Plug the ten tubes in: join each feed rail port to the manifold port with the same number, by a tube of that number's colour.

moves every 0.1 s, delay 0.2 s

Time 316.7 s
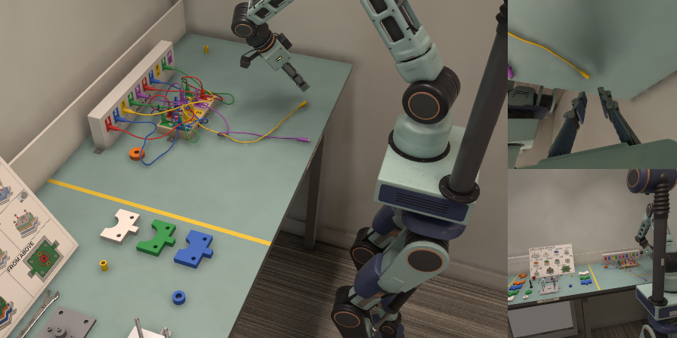C543 R530733588551581528452500588041e556617540

R500518496501485498500
R500515498500493499500
R501508500
hold
hold
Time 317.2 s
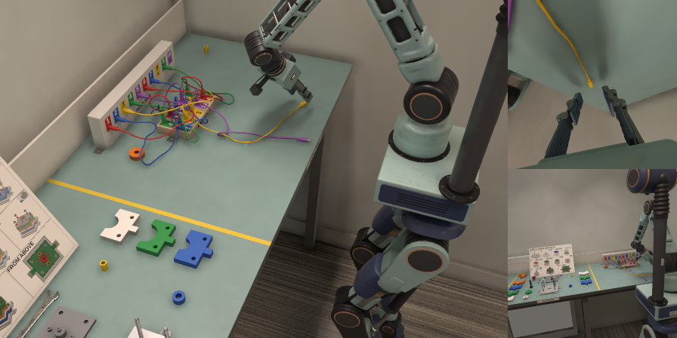C543 R530741585541579546425500566048e554617536

R501504502500500500474
R503508503
R503513503
R502516502
R500515500
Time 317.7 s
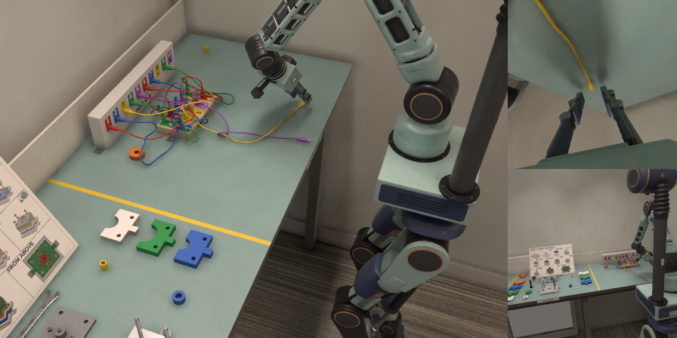C543 R531743586541579546425500566028e553619537

R500509500
R500504500
hold
hold
R500500500500500500478
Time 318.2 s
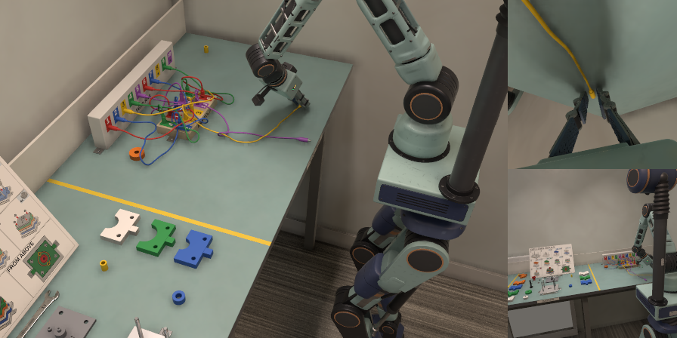C543 R531748586541579546425500566022e550621538

hold
hold
hold
hold
hold
hold
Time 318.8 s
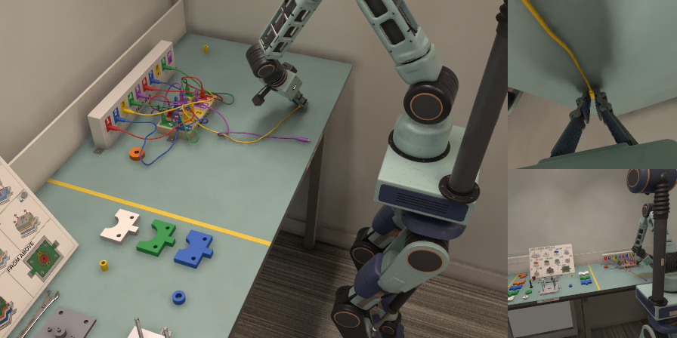C543 R531748586541579546425500566011e550621538

hold
hold
hold
R499493500
R498485500
R493474501499499500500
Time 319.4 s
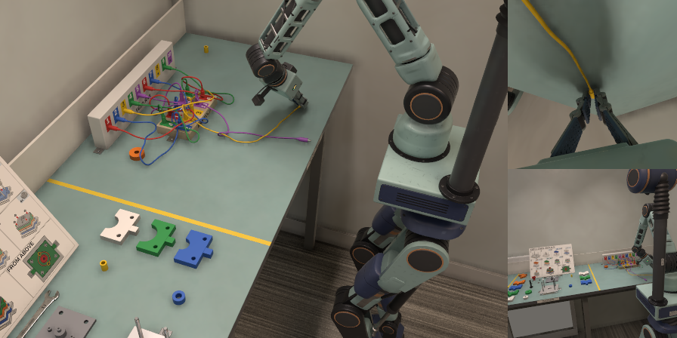C543 R531747586541579546425500566011e551620538

R485466503498496500500
R475462506495488500500
R467463507492481500500
R461466508491476500500
R459470509491473500500
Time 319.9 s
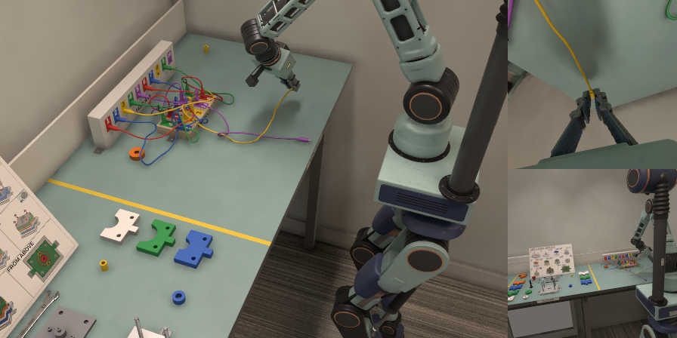C543 R521729588533582546415504553011e560614536

R457475510492471500500
R456478509494471501500
R454482509496470501500
R454484509497470501500
R453488509499470500500
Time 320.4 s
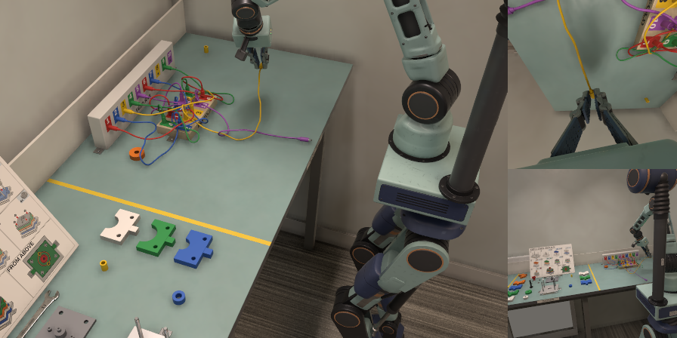C543 R499716592511588546401509507011e565612537

R452491509501470501500e496506514
R451495508502470501500
R452498508503470501500
R451503508505470502500
R451507508507471502500
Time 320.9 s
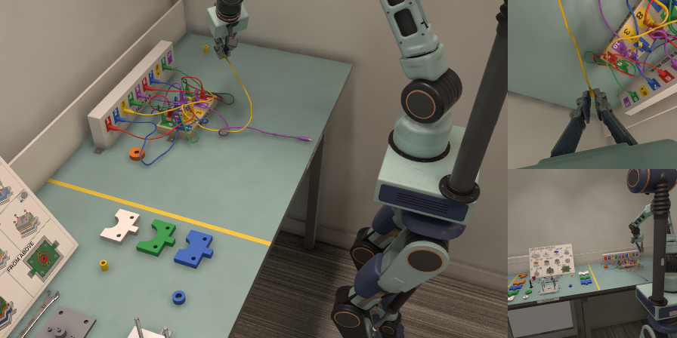C543 R473711597485588544413509452011e562615543

R452512508509471502500
R455519508510472502500
R462531508511474502500
R469540507511477502500
R475542506508483501500
